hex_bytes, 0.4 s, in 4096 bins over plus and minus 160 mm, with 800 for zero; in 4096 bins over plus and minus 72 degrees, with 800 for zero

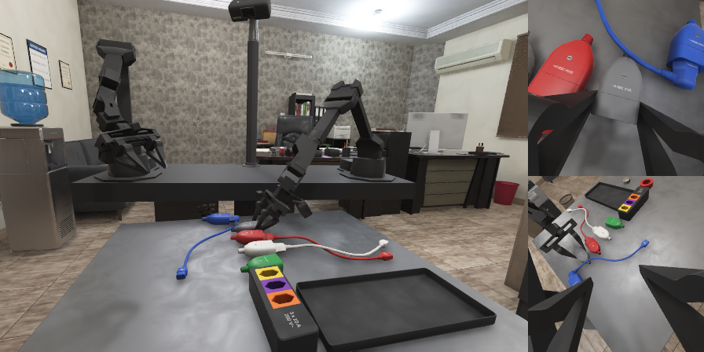R -266 102 577, 66 71 -23, -39 7 -92, 56. L -14 281 648, -54 83 -13, -20 2 98, 44. Camera 296, 1 20 98, 100 -3 0

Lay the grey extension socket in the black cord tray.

7FB7FF7FE80080080025A7477DF68F7F18098297DD
